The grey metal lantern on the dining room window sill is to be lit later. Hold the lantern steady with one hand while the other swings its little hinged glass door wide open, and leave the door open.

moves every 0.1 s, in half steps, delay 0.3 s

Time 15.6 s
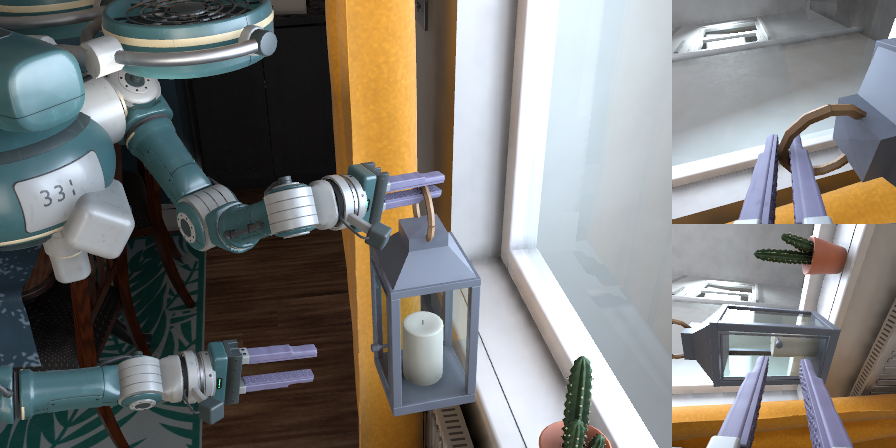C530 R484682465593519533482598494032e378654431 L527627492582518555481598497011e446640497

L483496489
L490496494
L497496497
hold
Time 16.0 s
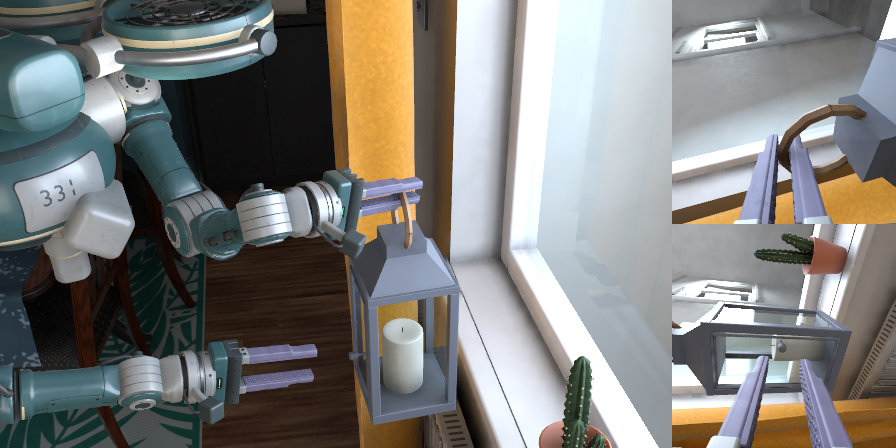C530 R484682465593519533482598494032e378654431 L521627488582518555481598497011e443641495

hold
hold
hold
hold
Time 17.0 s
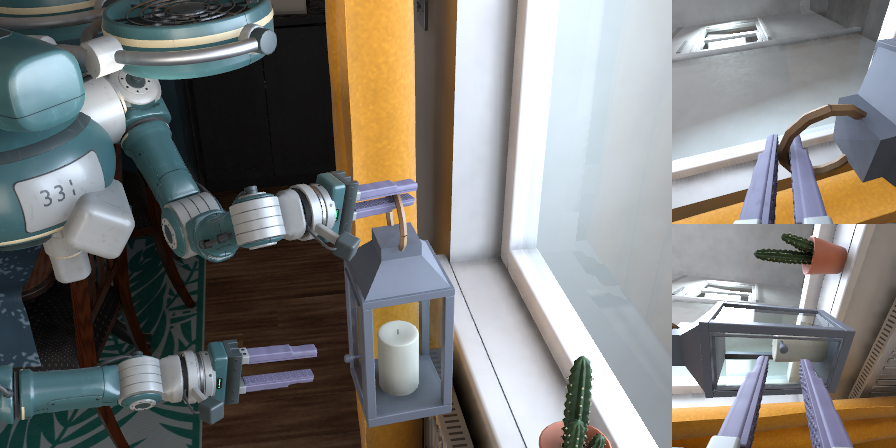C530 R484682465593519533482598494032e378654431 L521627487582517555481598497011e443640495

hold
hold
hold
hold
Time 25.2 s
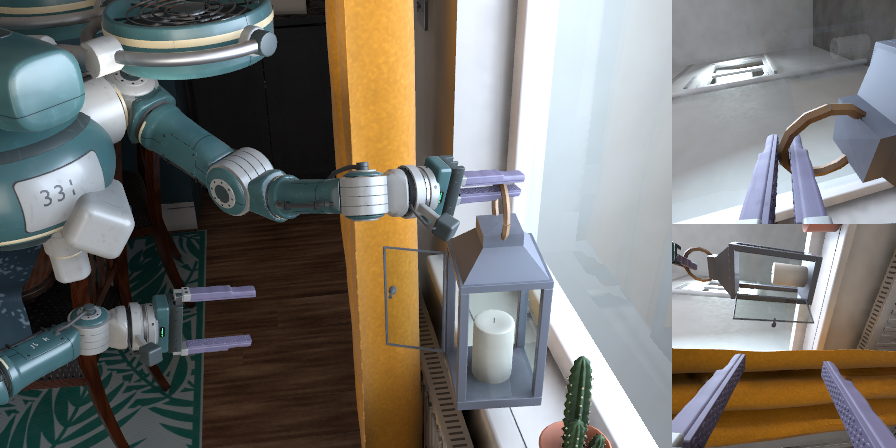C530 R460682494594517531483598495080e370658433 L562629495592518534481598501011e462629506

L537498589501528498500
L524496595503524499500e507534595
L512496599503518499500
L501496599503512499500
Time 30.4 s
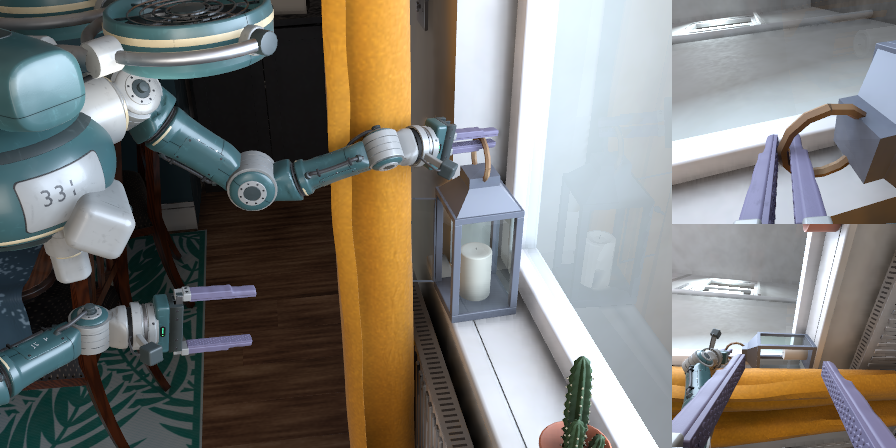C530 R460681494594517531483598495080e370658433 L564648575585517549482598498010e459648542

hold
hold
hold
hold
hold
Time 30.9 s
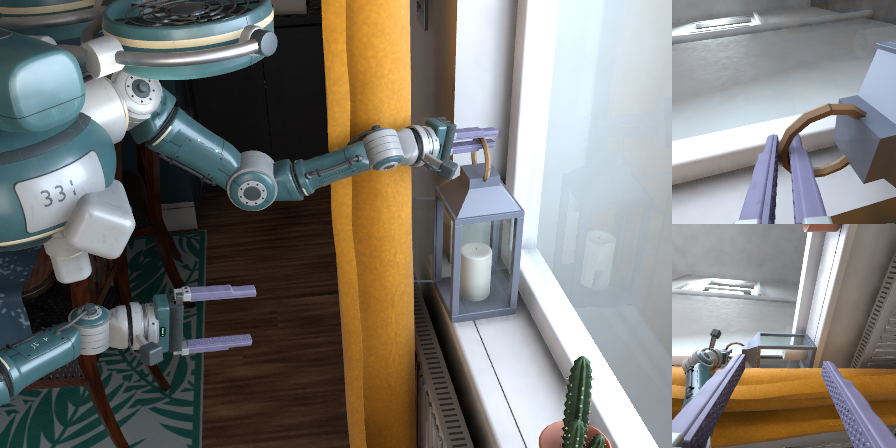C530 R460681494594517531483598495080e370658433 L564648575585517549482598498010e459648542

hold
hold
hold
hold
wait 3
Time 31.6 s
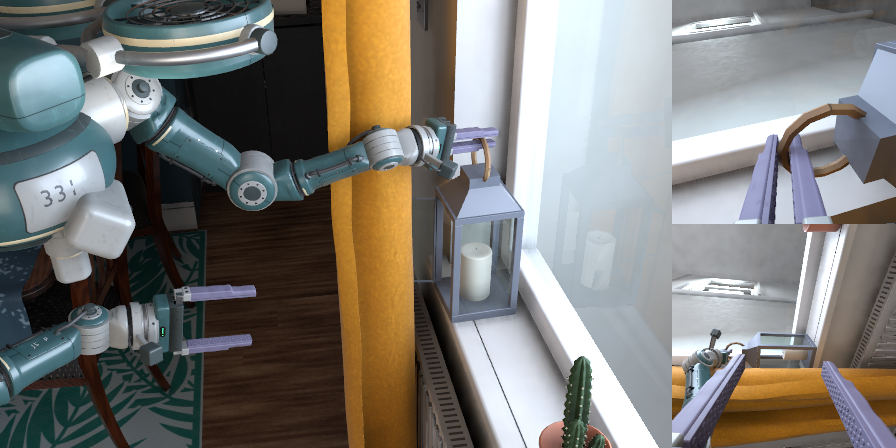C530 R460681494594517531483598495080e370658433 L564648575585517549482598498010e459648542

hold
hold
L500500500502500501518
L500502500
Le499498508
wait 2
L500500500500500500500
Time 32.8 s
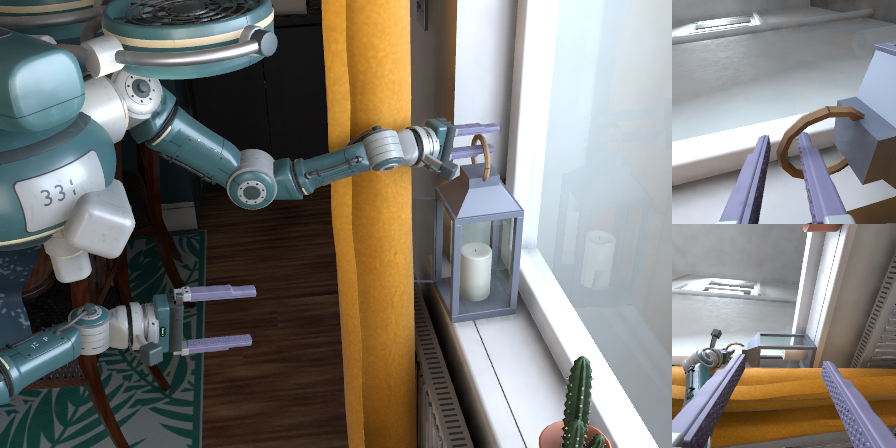C530 R460681494594517531483598495080e370658433 L564648574585517549481598498028e458648543

L454490474
L451490466
L454490457
L467492440500502500500
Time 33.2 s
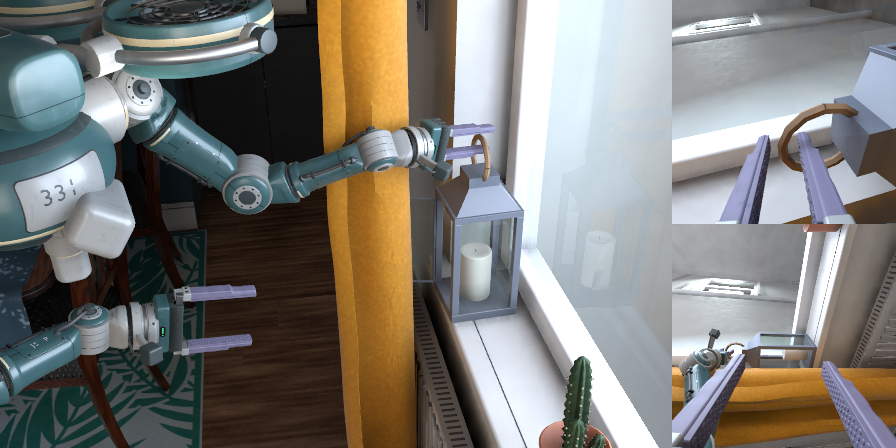C530 R460681494594517531483598495080e370658433 L558647571585517549481598498028e454652542

L483494421497506501500e489510466
L497496407497510503500e498502465
L503498398495514502506
L501498396494518504500
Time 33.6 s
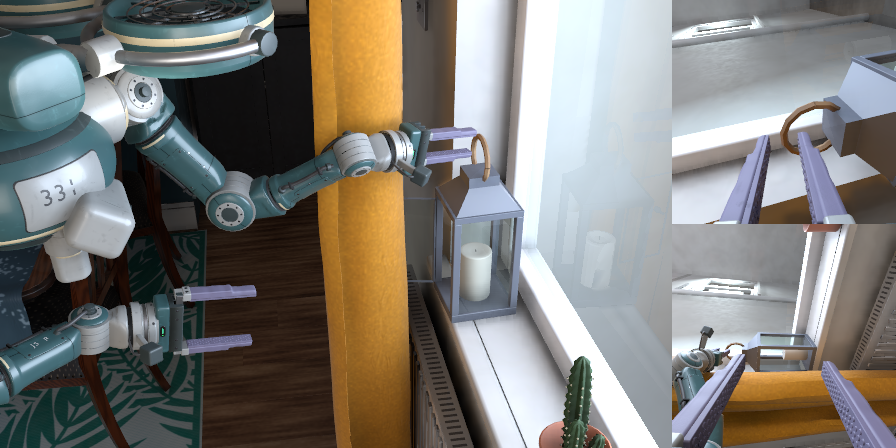C530 R460681494594517531483598495080e370658433 L552646562586518548481598498028e449656536

L498498392494522504514
L495496389493524506500
L493496390493524506512
L488492392493522506500e497494469
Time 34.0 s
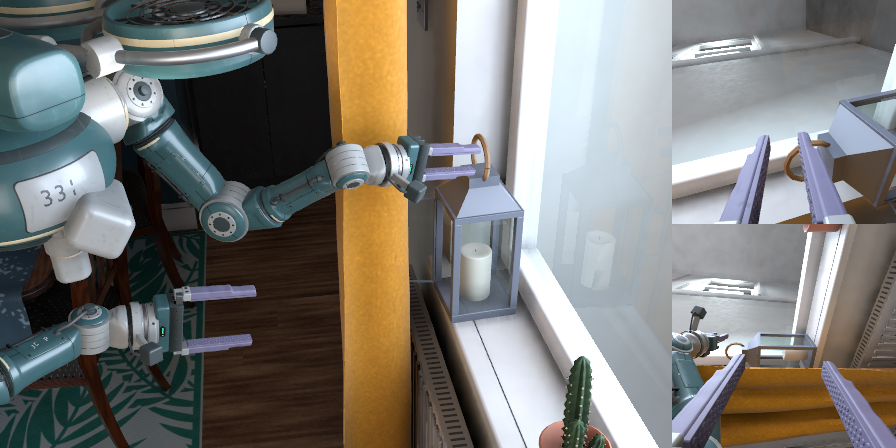C530 R460681494594517531483598495080e370658433 L552645542590521539478598497034e449656529

L483494393493522506507
L478492395495520507500
L475490398496520505500
L473488404496516505500
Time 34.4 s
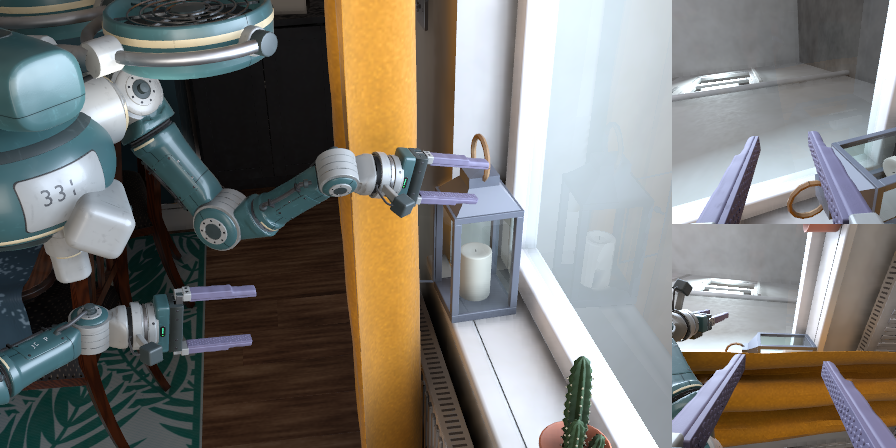C530 R460681494594517531483598495080e370658433 L550644520594526523474596496054e448655522

L475490415497512503503
L479492432
L483494449e497492480
L491494469e500494489
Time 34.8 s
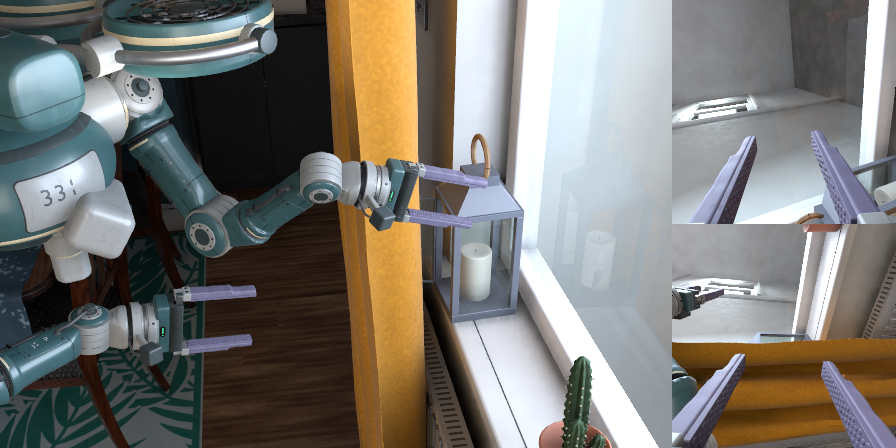C530 R460681494594517531483598495080e370658433 L544642498595531511470595497060e446653513

L496498488
hold
hold
hold
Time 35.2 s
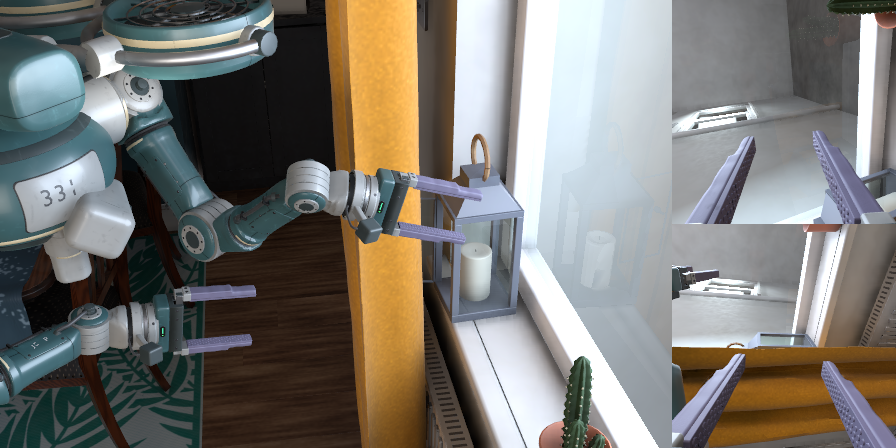C530 R460681494594517531483598495080e370658433 L542641491595531510470595497060e445652510

hold
hold
L499502502
hold
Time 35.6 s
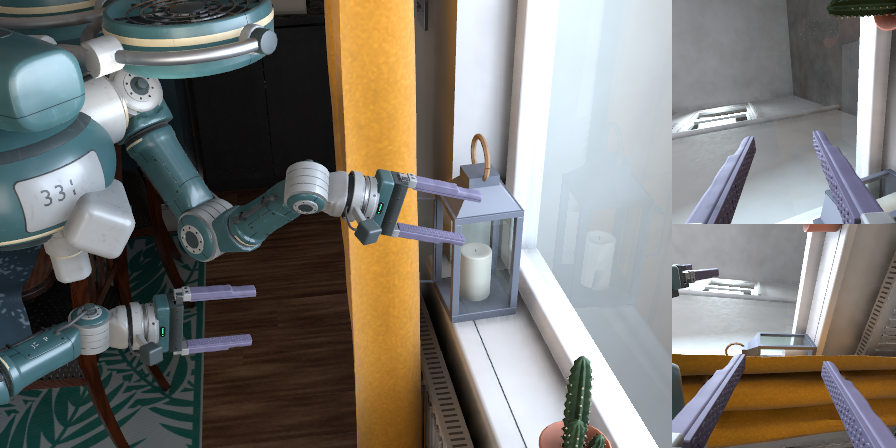C530 R460681494594517531483598495080e370658433 L542641491595531510470595497060e445652510

hold
hold
hold
hold
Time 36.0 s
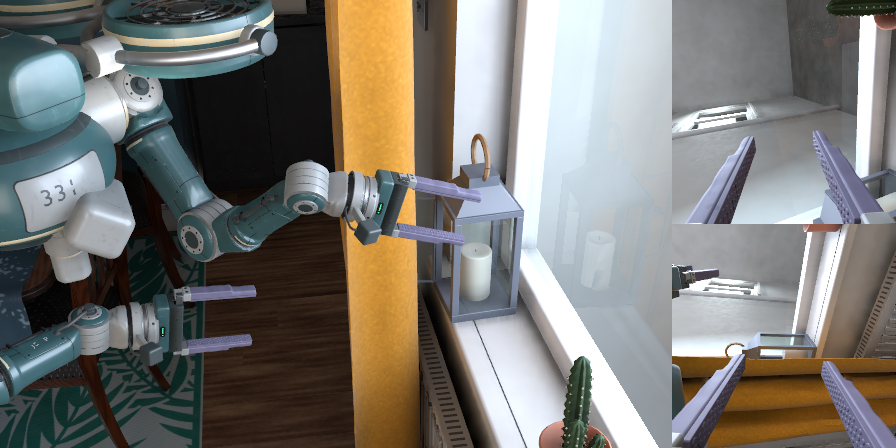C530 R460681494594517531483598495080e370658433 L542641491595531510470595497060e445652510

hold
hold
hold
hold
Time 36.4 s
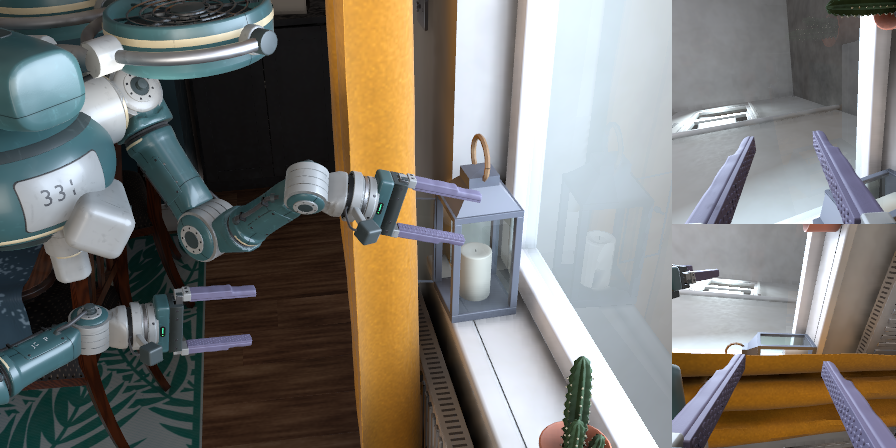C530 R460681494594517531483598495080e370658433 L542641491595531510470595497060e445652510

hold
hold
hold
hold
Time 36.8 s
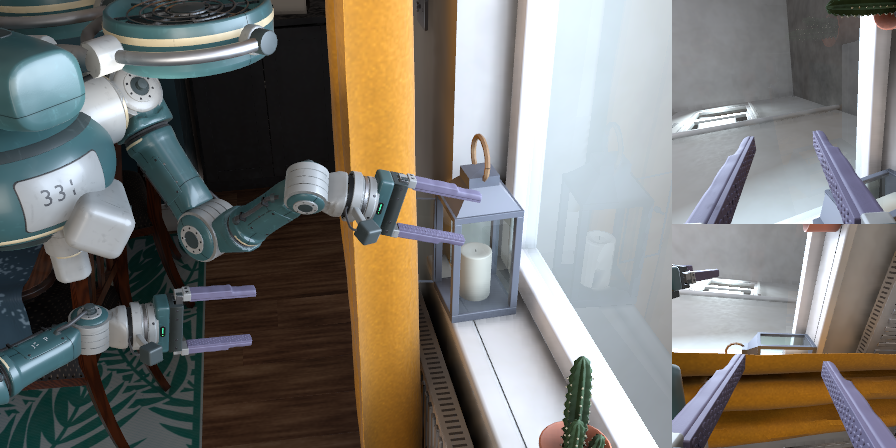C530 R460681494594517531483598495080e370658433 L542641491595531510470595497060e445652510

hold
hold
hold
hold
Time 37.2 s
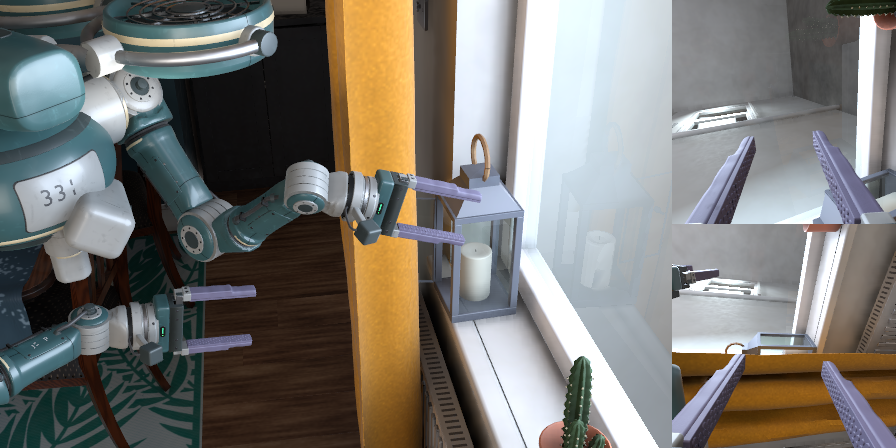C530 R460681494594517531483598495080e370658433 L542641491595531510470595497060e445652510

done
